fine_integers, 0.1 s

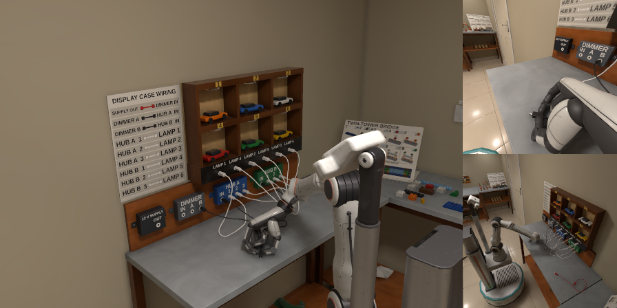R 471 -35 -1, -31 40 -86, 79 62 0, 0, tips 24 51 154, 26 81 156, 9 64 90, -14 61 80, -31 59 72. Base. Camera -479 896 835, 73 -62 -31, -66 -75 -4
47110,-3458,-66,-11548,-23805,-3175,5,2441,5109,15423,2570,8124,15622,912,6363,8950,-1434,6083,7999,-3125,5931,7242,0,0,0

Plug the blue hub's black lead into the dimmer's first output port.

47141,-3445,-223,-11529,-23795,-3151,0,2504,5451,15299,2621,7751,15440,910,6319,9104,-1430,6053,8123,-3038,5834,7413,0,0,0
